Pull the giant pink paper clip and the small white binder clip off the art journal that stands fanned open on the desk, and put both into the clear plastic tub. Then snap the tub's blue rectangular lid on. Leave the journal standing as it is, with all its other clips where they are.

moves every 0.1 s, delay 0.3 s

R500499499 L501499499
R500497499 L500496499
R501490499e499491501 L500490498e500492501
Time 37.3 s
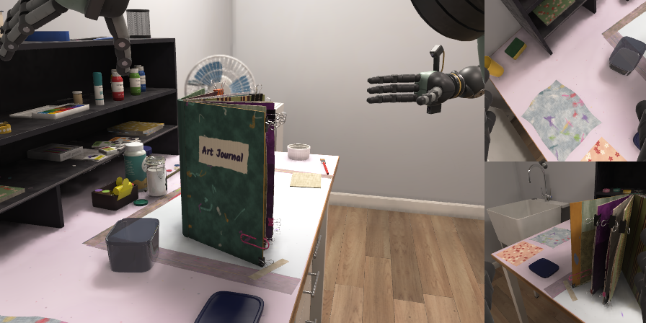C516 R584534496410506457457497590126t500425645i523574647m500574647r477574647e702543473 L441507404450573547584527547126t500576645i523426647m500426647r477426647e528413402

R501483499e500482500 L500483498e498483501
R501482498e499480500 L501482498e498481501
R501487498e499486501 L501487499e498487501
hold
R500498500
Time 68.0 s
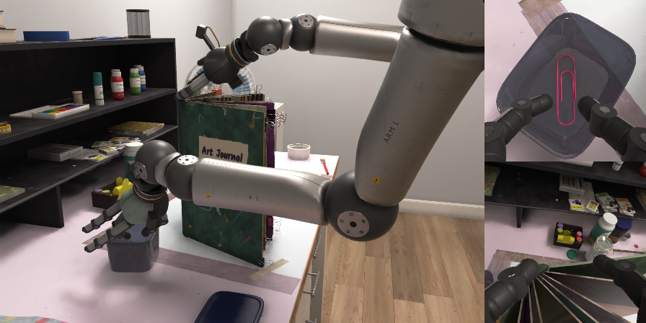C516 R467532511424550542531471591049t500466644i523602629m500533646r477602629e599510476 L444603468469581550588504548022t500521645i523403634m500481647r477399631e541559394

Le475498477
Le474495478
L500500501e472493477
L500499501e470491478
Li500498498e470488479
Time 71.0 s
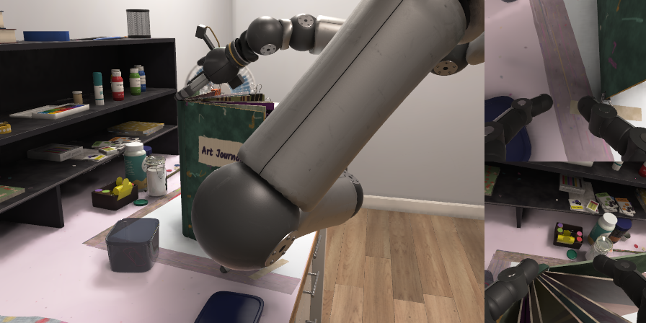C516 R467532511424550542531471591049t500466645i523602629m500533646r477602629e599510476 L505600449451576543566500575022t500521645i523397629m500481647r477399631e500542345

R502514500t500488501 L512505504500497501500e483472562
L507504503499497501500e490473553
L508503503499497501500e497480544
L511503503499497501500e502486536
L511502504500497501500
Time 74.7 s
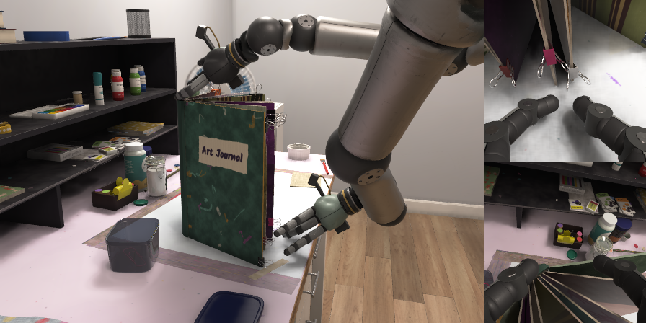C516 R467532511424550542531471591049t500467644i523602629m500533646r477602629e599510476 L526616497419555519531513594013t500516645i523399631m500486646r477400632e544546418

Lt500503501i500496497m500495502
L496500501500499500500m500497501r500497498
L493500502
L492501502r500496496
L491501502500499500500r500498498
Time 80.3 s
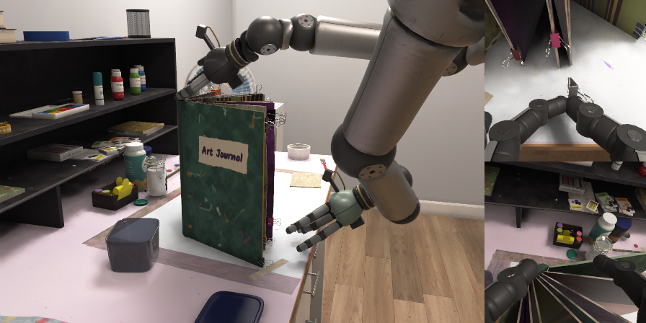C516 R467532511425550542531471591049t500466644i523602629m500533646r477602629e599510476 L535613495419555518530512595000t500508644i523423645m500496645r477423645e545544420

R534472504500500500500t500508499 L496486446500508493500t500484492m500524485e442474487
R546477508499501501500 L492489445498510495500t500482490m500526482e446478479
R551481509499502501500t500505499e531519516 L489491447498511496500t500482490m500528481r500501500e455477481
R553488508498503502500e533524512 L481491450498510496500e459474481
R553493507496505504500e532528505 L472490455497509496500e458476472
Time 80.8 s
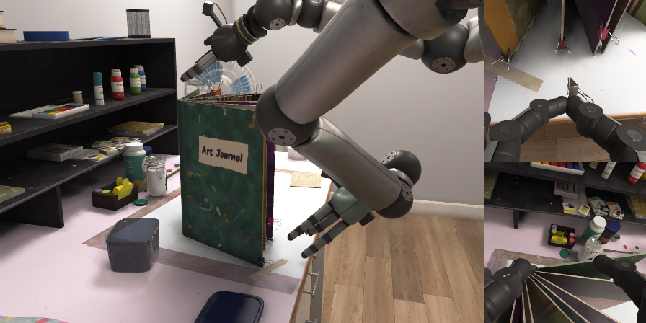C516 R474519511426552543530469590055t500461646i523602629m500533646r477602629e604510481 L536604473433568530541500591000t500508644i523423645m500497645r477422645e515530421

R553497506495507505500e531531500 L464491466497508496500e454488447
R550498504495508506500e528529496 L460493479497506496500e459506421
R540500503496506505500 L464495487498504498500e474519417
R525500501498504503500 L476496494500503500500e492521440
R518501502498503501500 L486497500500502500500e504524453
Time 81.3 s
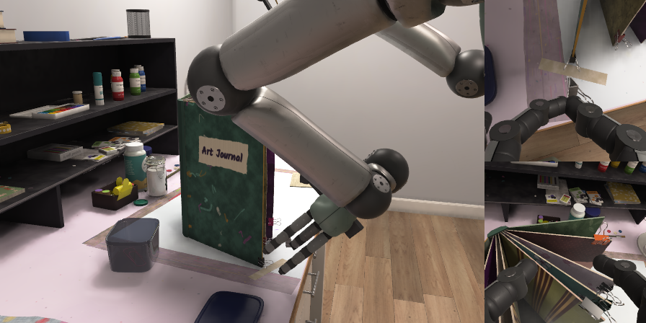C516 R501513516426549546539476589050t500465645i523602629m500533646r477602629e621524485 L523600449445574538557500582000t500507643i523423645m500497644r477423645e490517405

R515501503498502501500 L489498502
R514500501498502502500 L489498501500500500500
R514499500499502502500e503510493 L489497500
R514499500499502501500e502512490 L487496499501501500500
R514499500499502501500e501511490 L486496500
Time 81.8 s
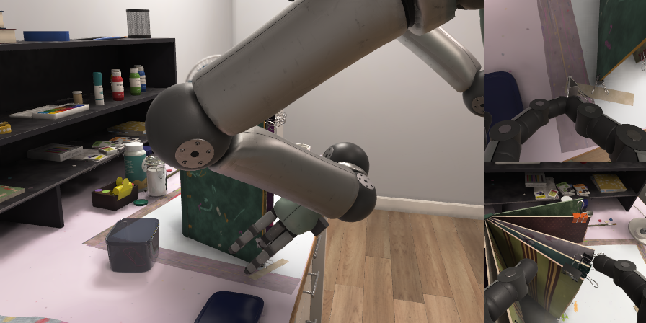C516 R515513518427548549547483587050t500465645i523602629m500533646r477602629e629532483 L510598446449577539561500579000t500507643i523423645m500497644r477423645e486528372

R516499500499503502500e503510491 L484497499500501500500
R518500501498503502500e504510492 L483497500
R519499502498503502500e504509492 L481497500500500499500
R520499502498503502500e503511489 L480497500500500499500t500487493i500501500m500521487
R520499501498503502500e499514484 L480497499499501500500t500491496m500516491r500501500
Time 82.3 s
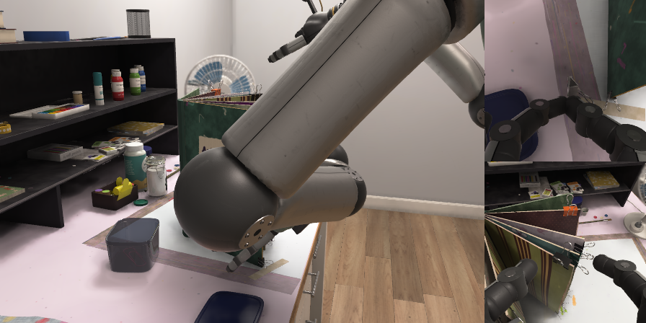C516 R523513518428546551551486585050t500465645i523602629m500533646r477602629e630539477 L503597446451578539563500578000t500507643i523423645m500497644r477423645e498540347

R520499501498503502500e496513482 L480496500t500494497m500511494
R524499502498503503500e496514479 L473496502499501499500m500512494
R531499502497504504500e493513476 L464494504499501498500i500499500r500499500
R534499503497505504500e487510474 L459494504498501498500t500490496m500515492
R529499503497505503500e481505474 L454493509497501499500t500488495m500518490
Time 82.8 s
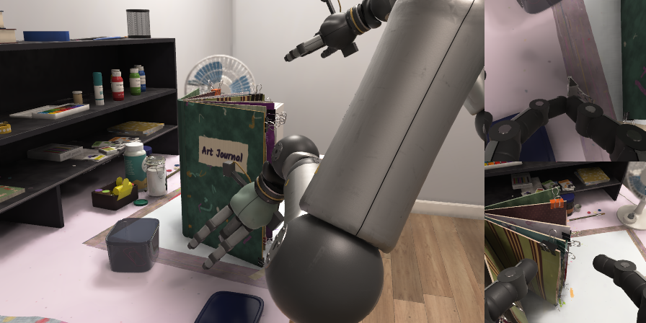C516 R532513519428546553555491583050t500465645i523602629m500533646r477602629e630545469 L493597446453579539564500577000t500508644i523424646m500497645r477423645e519551334

R520500502498504502500e480500477 L451492514496501498500t500486493m500521487
R510500500499502501500e487499488 L450491519496501497500t500488494m500518489
Re495499496 L452491524496501497500t500491496i500501500m500515492r500501500
R502498500 L456490528496501498500t500489494m500518490
L458489530496500498500t500486493m500521488r500499500
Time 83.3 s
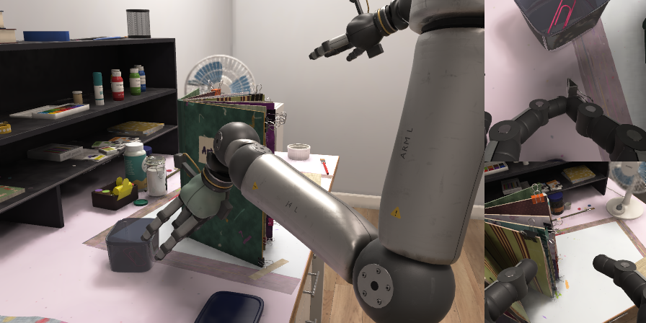C516 R547513521429544556562499579050t500465645i523602629m500533646r477602629e622550455 L472594450457583536566501575000t500508644i523423645m500497645r477423645e541564355

L463489530496499498500t500484491i500499500m500524485r500499500
L468490528496499498500t500482490m500526483
L477492522497499499500t500481490m500527482
L485494515t500482490
L494496507499500500500t500485492m500524485
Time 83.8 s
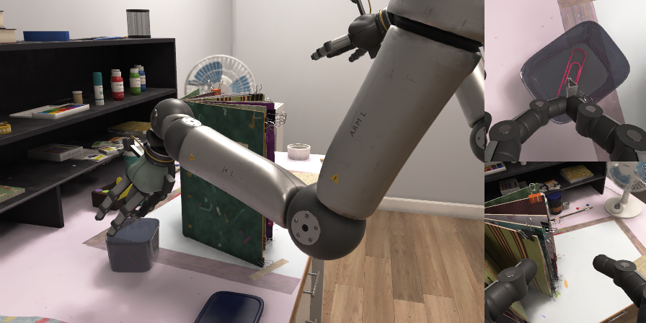C516 R548513521430544557563500578050t500465645i523602629m500533646r477602629e620550453 L445590466463588529567503574000t500508644i523423645m500497644r477422645e525558383

Lt500491496i500502500m500516492r500502501
Lt500494497i500501500m500511494
Lm500512494r500501500
hold
Li500499500r500499499
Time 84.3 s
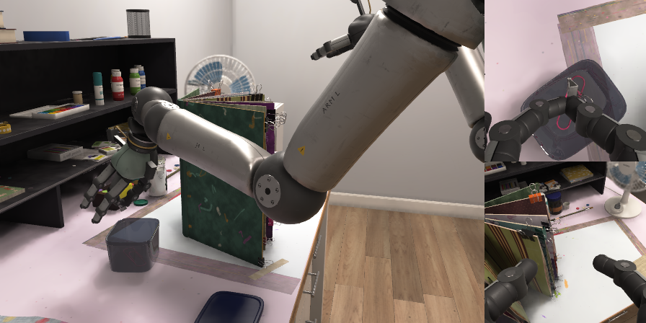C516 R548513521430544557563500578050t500465645i523602629m500533646r477602629e620550453 L437587473464590526566505575000t500507643i523423646m500497645r477423645e516551391

hold
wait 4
L502500499
L503509499
L504519498
L504527497
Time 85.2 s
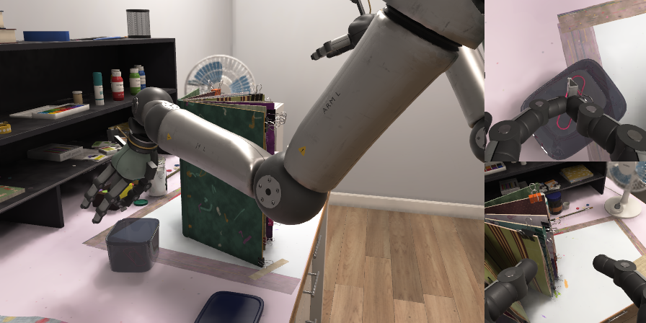C516 R548513521430544556563500578050t500465645i523602629m500533646r477602629e620550453 L437588473464590526566505575000t500508644i523423646m500496645r477423645e516551391

L503530497
L503529498
L503526499
L503522499
L501517499
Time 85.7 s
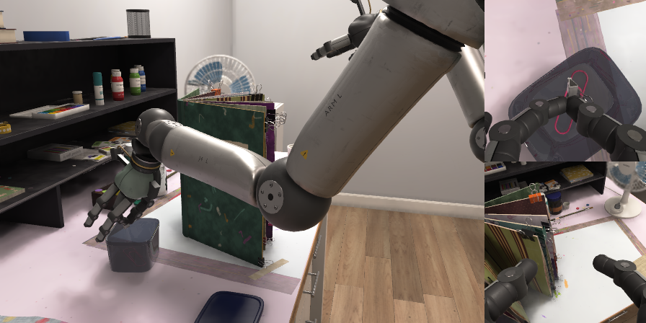C516 R548513521430544556563500578050t500465645i523602629m500533646r477602629e620550453 L438597473464590526566505575000t500508644i523423646m500496645r477423645e517553388

L501508500
L501501500
hold
hold
hold
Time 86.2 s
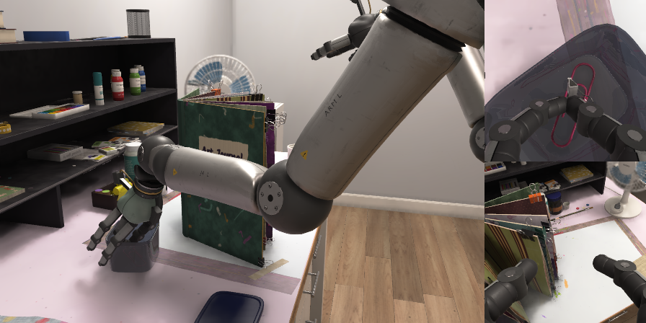C516 R548513521430544556563500578050t500465645i523602629m500533646r477602629e620550453 L438610472464590526566505575000t500508644i523423646m500496645r477423645e517553387

Lt500494498m500509496
Lt500498499m500503498
Lt500501500m500499500
hold
Lt500501500
Lt500501500m500499500
Lt500503500i500498499m500497500r500498499
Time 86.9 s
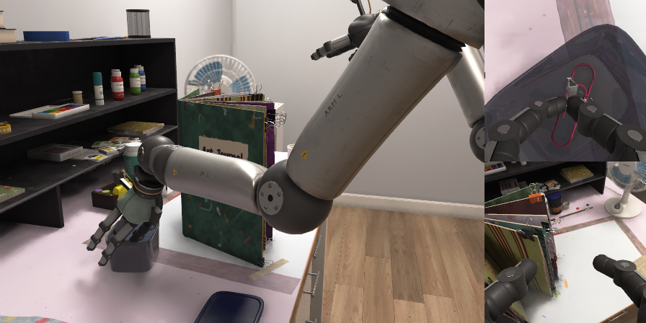C516 R548513521430544556563500578050t500465645i523602629m500533646r477602629e620550453 L438610472464590526566505575000t500509644i523423646m500496645r477423645e517553387

Lt500508500i500491495m500490500r500490495
Lt500509500i500486492m500489501r500486493
Li500486492r500483490
Li500487491m500495501r500485490
Li500489492r500489492
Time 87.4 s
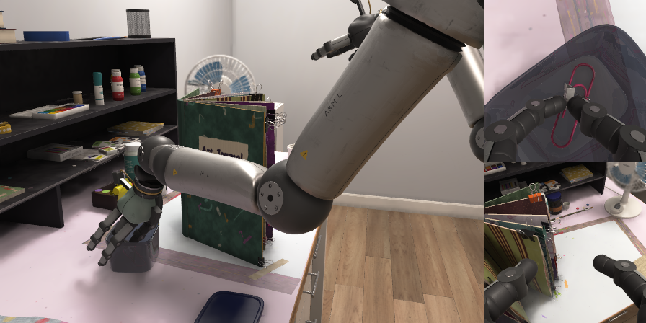C516 R548513521430544556563500578050t500465645i523602629m500533646r477602629e620550453 L438610472464590526566505575001t500511644i523422645m500493645r477422645e517553387

Li500491493r500493494
Lr500496496
L502497500i500496497
L502488499
L501477499
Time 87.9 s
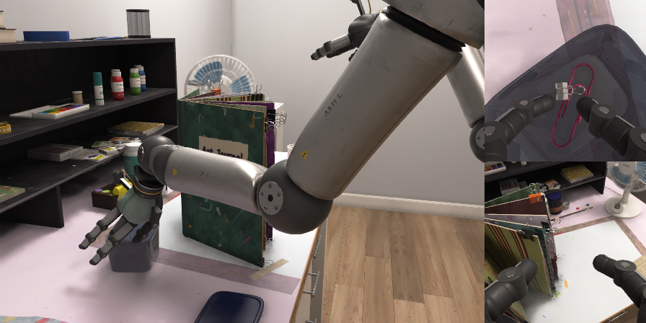C516 R548513521430544556563500578050t500465645i523602629m500533646r477602629e620550453 L438610472464590526566505575019t500519644i523401632m500483646r477400631e517553387

L501469499500501500500
L501466500500503500500
L502473499501508500500e500498505
L502483498502514500500
L501491497502518499500
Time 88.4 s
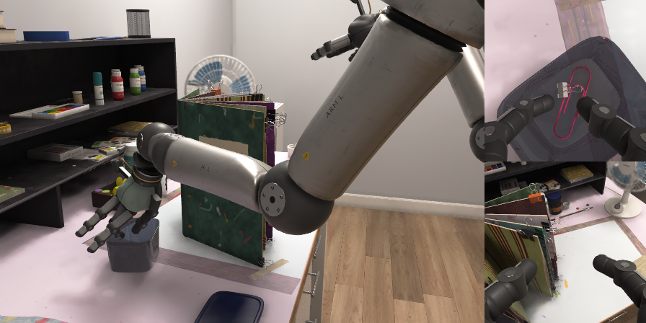C516 R548513521430544556563500578050t500465645i523602629m500533646r477602629e620550453 L438604472464590526566505575019t500520644i523397629m500483646r477398629e518553388

L502494498501518499500
L502495498501518500500
L502495497502518500500
L502494497502518500500
L502495498502518499500
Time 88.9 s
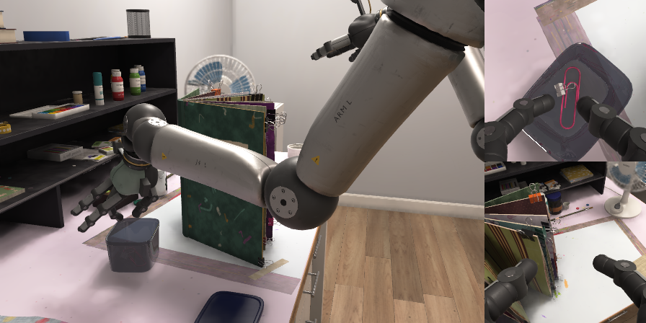C516 R548513521430544557563500578050t500465645i523602629m500533646r477602629e621550454 L439594472473589536583503555019t500520644i523397629m500483646r477398629e520553391

L502495498502518499500
L502495498501518500500
L501495498501517500500
L501495498501515500500
L502495498501512500500
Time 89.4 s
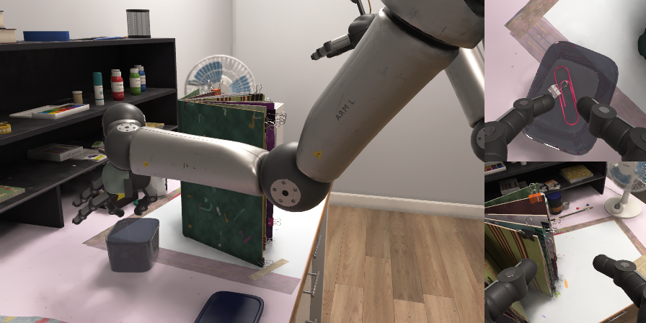C516 R548513521430544557563500578050t500465645i523602629m500533646r477602629e621550454 L440591471488588547597500523019t500520644i523397629m500483646r477398629e518549399

L502496499501508499500e486491501
hold
L501498499500501500500
hold
hold
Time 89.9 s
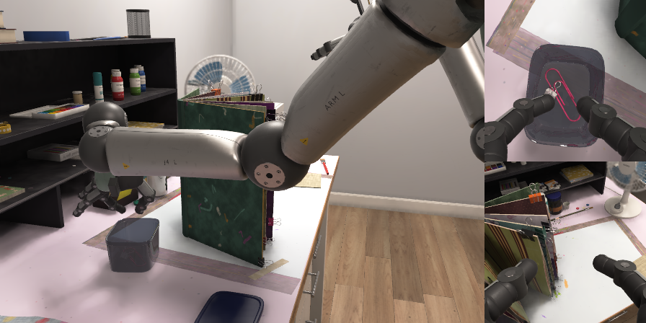C516 R548513521430544556563500578050t500465645i523602629m500533646r477602629e620550453 L440590471501587550600500498019t500520644i523397629m500483646r477398629e511543402

hold
hold
Le492497493
Le485495487
L501498499e482495484
Le482495484
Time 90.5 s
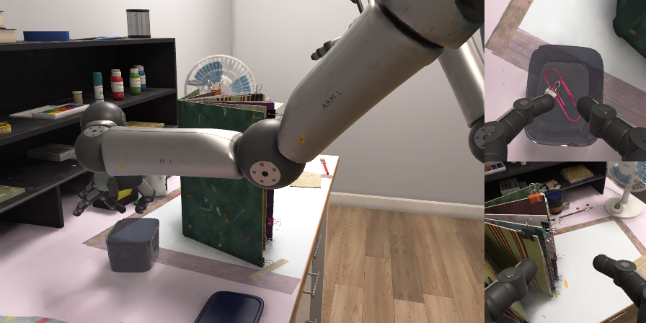C516 R548513521430544556563500578050t500465645i523602629m500533646r477602629e619550453 L440590471501587550600500497019t500520644i523397629m500483646r477398629e511542402

Le483494484
Le484493485
L502498500e485492485
Le485491486
Le485490486
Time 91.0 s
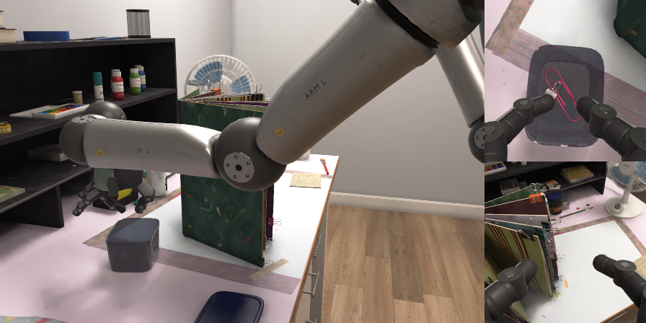C516 R548513521430544556563500578050t500465645i523602629m500533646r477602629e619550453 L440590470501587550600500497019t500520644i523397629m500483646r477398629e502540394

Le485490487
L502498500e485489488
L502498500e486488489
L502498500501501500500e487487489
Le487487490
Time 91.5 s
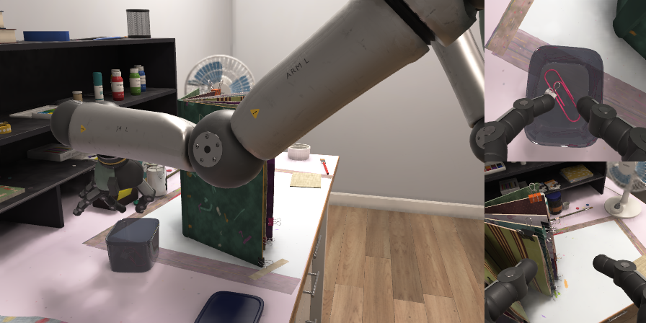C516 R548513521430544557563500578050t500465645i523602629m500533646r477602629e620550453 L440590470501587549600500498019t500520644i523397629m500483646r477398629e495536386

Le487486491
Le487485492
Le488485494
Le489485495
L506499496t500504500m500495500e492490491
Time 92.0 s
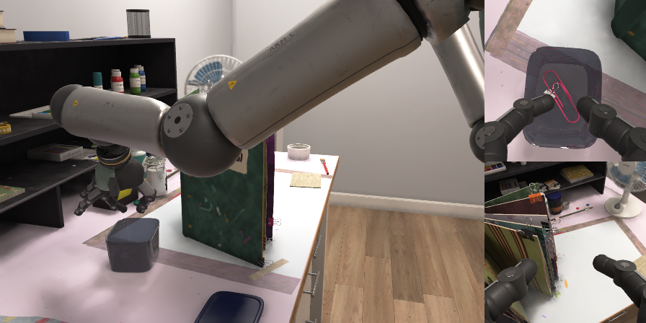C516 R548513521430544556563500578050t500465645i523602629m500533646r477602629e620550453 L440590471501587550600500497019t500520644i523397629m500483646r477398629e488530379

L514500488500502500500t500508500m500492500e497499483
L523502479500503500500t500511500m500489500
L529503472500504500500t500512500m500488500
L535505468500505500500t500512500m500488500
L538505466500505500500t500513500m500488500
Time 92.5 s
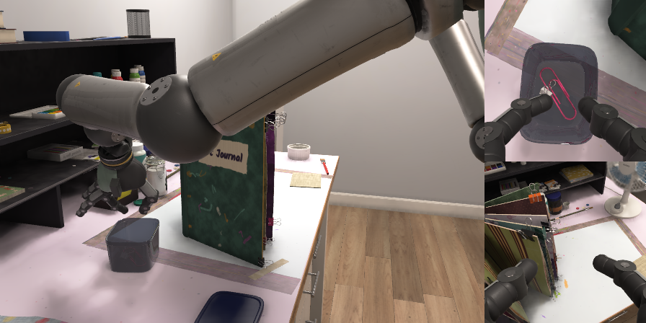C516 R548513522430544556563500578050t500465645i523602629m500533646r477602629e620550453 L441590469501587550600500497023t500521644i523397629m500481646r477398629e483525371

L538505465500505499500t500513500m500488500
L538506464500505499500t500513500m500488500
L538506464500505500500t500513500m500488500
L539506464500505500500t500513500m500488500
L538505465501505499500t500513500m500488500
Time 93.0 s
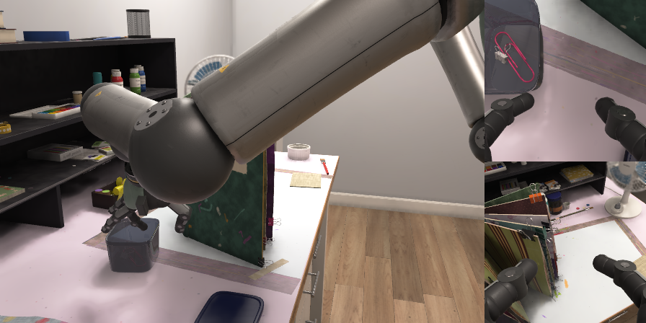C516 R548513521430544556563500578050t500465645i523602629m500533646r477602629e620550453 L461593451506587549599500488059t500539645i523397629m500462646r477398629e486528348

L538506465500506499500t500513500m500488500
L537508465500506500500t500512500m500488500
L536510467500505500500t500513500m500488500
L529516473500504500500m500490500
L518525483t500507500m500494500e512505489
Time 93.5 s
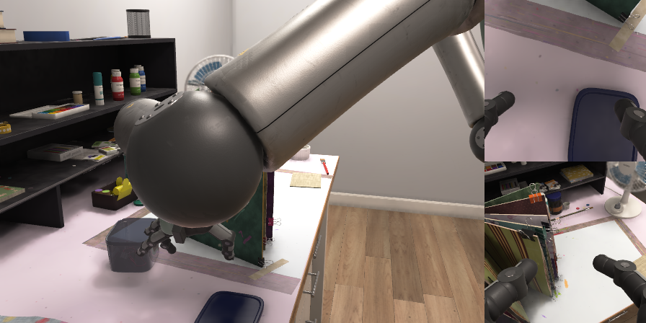C516 R548513521430544556563500578050t500465645i523602629m500533646r477602629e620550453 L479596434510587549598500479091t500555645i523397629m500446647r477398629e492523326

L508527493t500504500
L503523498
L501515500
hold
hold
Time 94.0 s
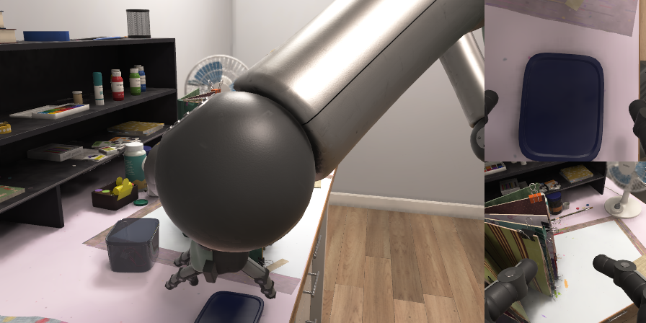C516 R548513521430544557563500578050t500465645i523602629m500533646r477602629e620550454 L494608421514587548596500472121t500570645i523397629m500431647r477398629e499523316

hold
L501499499
hold
hold
L500499499
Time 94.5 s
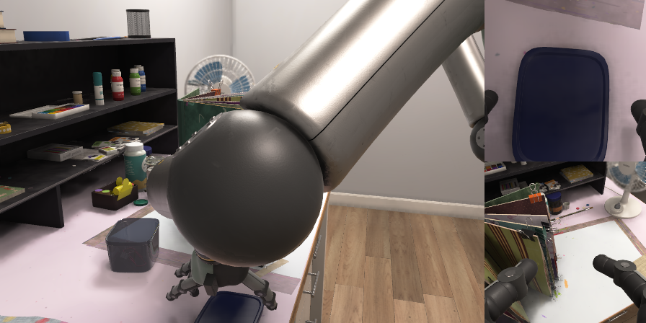C516 R548513521430544556563500578050t500465645i523602629m500533646r477602629e620550453 L494612420514587548596500472123t500571645i523397629m500431647r477398629e500525317

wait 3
L501500499
L501502499
L500504498
L500504498
L500504499
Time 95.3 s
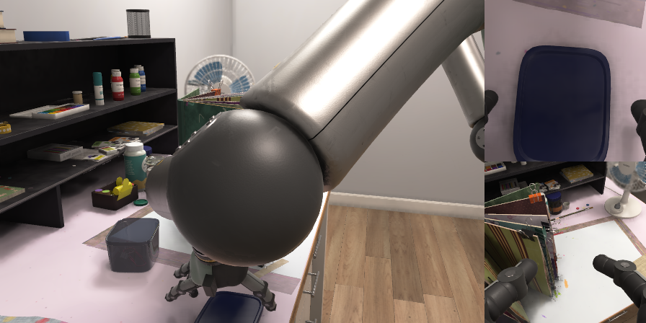C516 R548513521430544556563500578050t500465645i523602629m500533646r477602629e620550453 L494612420514587548596500472123t500571645i523397629m500431647r477398629e500525317

L500505499
L501505499
L501504499500499500500
L501504499
L501504499
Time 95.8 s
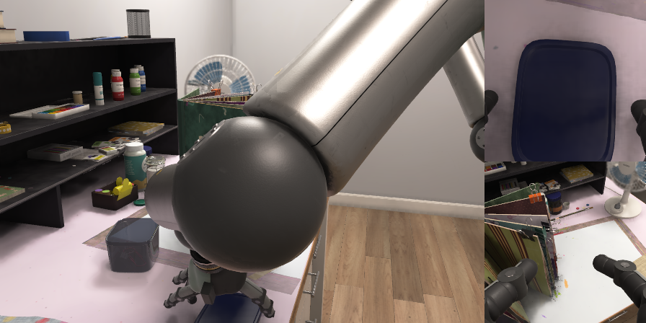C516 R548513521430544556563500578050t500465645i523602629m500533646r477602629e620550453 L493615420514587548596500472123t500571645i523397629m500431647r477398629e501526317

L501504500
L501505500
L501505500
L501504500
L501499499t500499500
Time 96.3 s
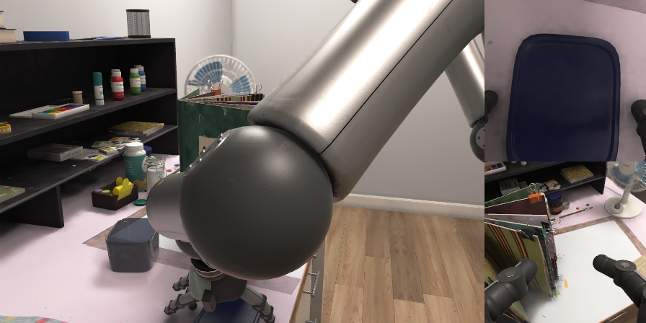C516 R548513521430544556563500578050t500465645i523602629m500533646r477602629e620550453 L493618419514587548596500473123t500571645i523397629m500431647r477398629e502528317

hold
Lm500501500
hold
L502499499
hold
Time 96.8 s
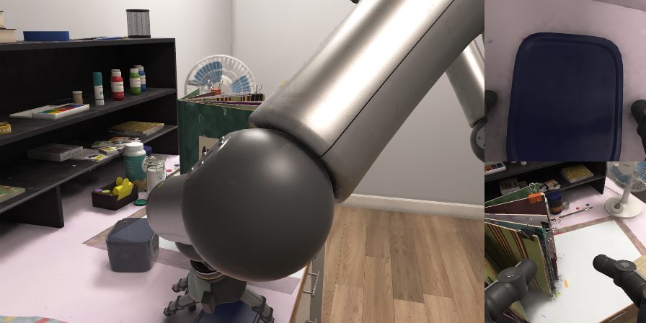C516 R548513521430544556563500578050t500465645i523602629m500533646r477602629e620550454 L493619420513587548596500473123t500571645i523397629m500430647r477398629e502528318

Lt500497500m500503500
Lt500493500m500507500
Lt500490500m500510500
Lt500489500m500511500
Lt500490500m500512500
Lm500512500
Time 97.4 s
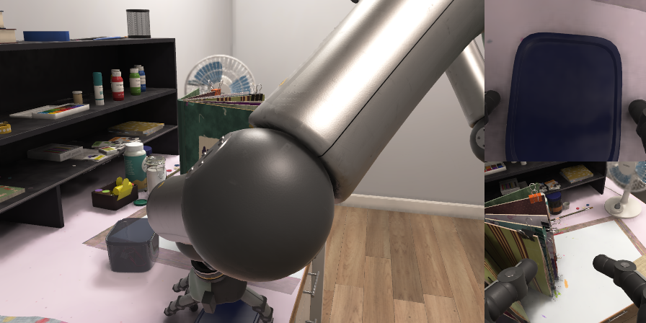C516 R548513521430544556563500578050t500465645i523602629m500533646r477602629e620550453 L493618419513587548596500473115t500567645i523397629m500435646r477398629e502528317

Lt500502501m500505501
Lt500497502i500503502m500513502r500501502
Lt500490503i500506505m500520502r500504503
Lt500487503i500506505m500521502r500506505
L502497499t500483502i500506505m500523500r500506505
L502490500i500506505r500506505
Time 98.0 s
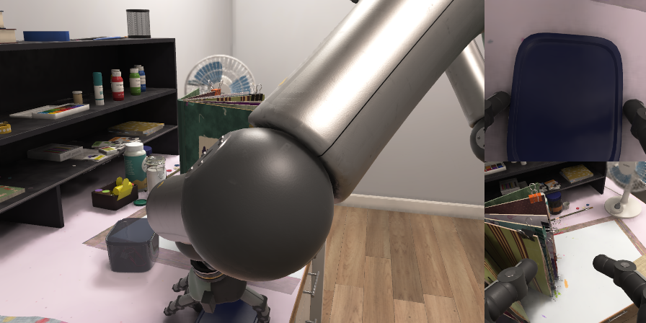C516 R548513521430544556563500578050t500465645i523602629m500533646r477602629e620550454 L493618419513587548596500473103t500564645i523398630m500443646r477398629e502528317

L501482500i500507505r500507505
L501474499t500485500i500507505m500521498r500507505
L501469499t500485500m500520498r500507504
L501466500i500505503m500521498r500507504
L502470500t500484500i500503502m500520498r500507504
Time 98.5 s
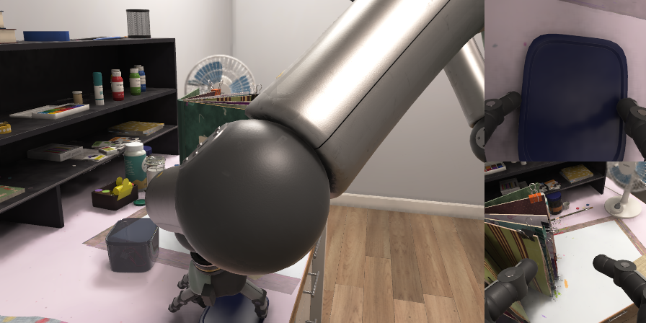C516 R548513521430544556563500578050t500465645i523602629m500533646r477602629e620550453 L493614419514587548596500473088t500558646i523407637m500452647r477406636e501526316

L501477500t500485500m500519498r500507504
L501485500t500487500i500502501m500517499r500507503
Lt500488500i500501500m500516499r500506503
Lt500489500m500514499
L501498500t500490500i500502501m500513499
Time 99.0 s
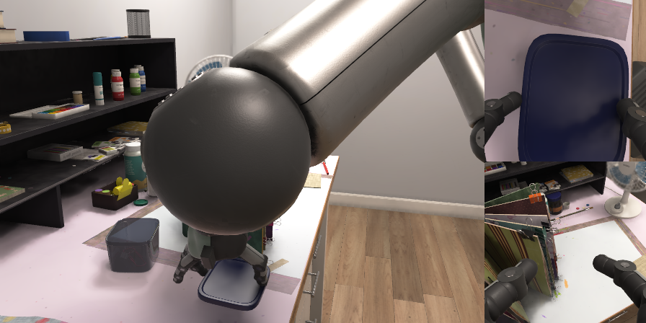C516 R548513521430544556563500578050t500465645i523602629m500533646r477602629e620550453 L493599419513587548596500474087t500557646i523413642m500453647r477416642e497518314

Lt500491501i500504502m500512500
L498499503t500487501m500519499
L491498510500499500500t500485501m500522498
L483497518500498499500i500502501
L476497524499497499500i500502501
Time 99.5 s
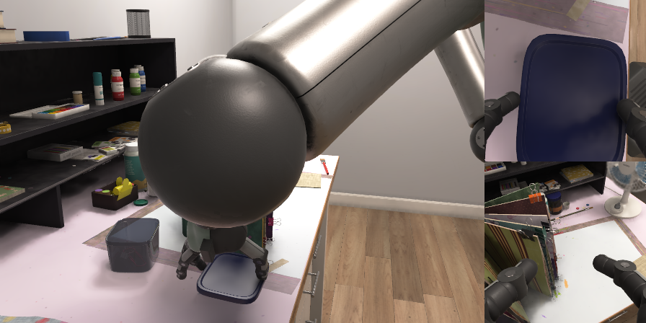C516 R548513521430544556563500578050t500465645i523602629m500533646r477602629e620550453 L493597420513587548596500473089t500558645i523416643m500451647r477422645e497517314

L473497527499497499500
L472496528499496499500
L472496528499496499500i500501500
L473496528500496500500
L473496528500497500500
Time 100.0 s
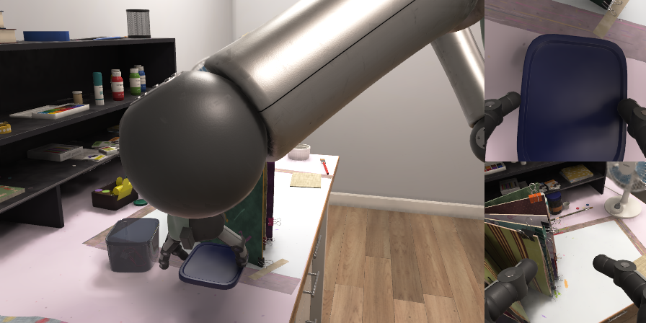C516 R548513521430544557563500578050t500465645i523602629m500533646r477602629e620550454 L484597428513587548597498477088t500558645i523420644m500452647r477422645e491520325

L472496529499497499500i500501500m500520499
L472496529499496499500
L473496528500496500500
L472496528500496500500
L472496528499496499500
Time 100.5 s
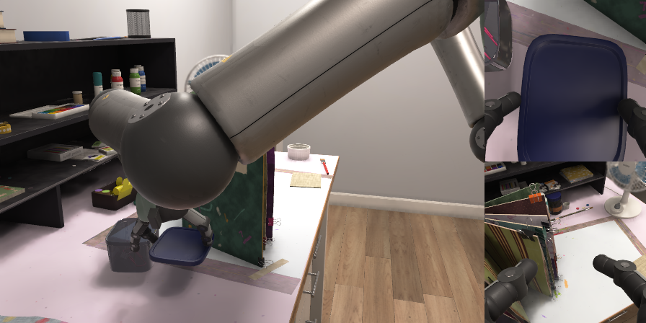C516 R548513521430544557563500578050t500465645i523602629m500533646r477602629e620550453 L466595446512587547599496484088t500558645i523421645m500452646r477422645e486526344

L472496529499496499500
L472496529499496500500
L473497528499496500500
L475499526500496500500
L481504519500497500500
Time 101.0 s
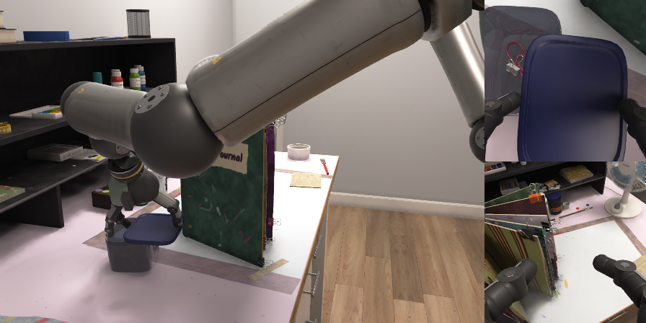C516 R548513521430544557563500578050t500465645i523602629m500533646r477602629e620550453 L450594461510587547599493491088t500558645i523422645m500453647r477422645e483525366

L490510509
L497510502
L501505499
hold
hold
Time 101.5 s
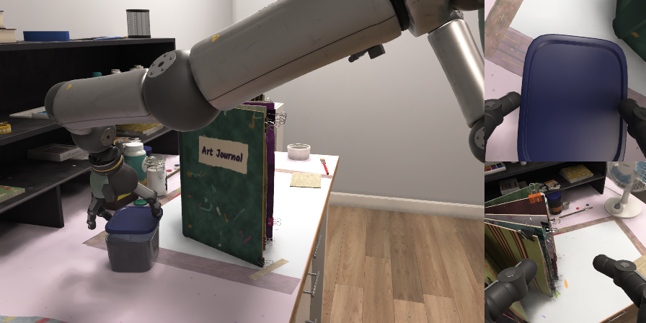C516 R548513522430544557563500578050t500465645i523602629m500533646r477602629e620550453 L438596473509588547600492496088t500558645i523422645m500453647r477422645e483518388

hold
hold
hold
L503498499
hold
hold
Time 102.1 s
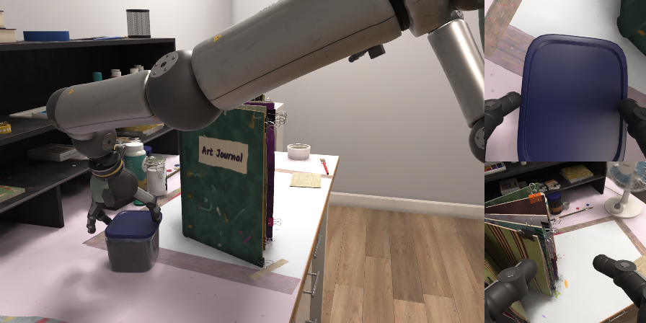C516 R548513521430544556563500578050t500465645i523602629m500533646r477602629e620550453 L438597473509588547600492496088t500558645i523422645m500453647r477422645e483518389

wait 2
L501498499
L500499499
L501501499
L502502499
L502503499
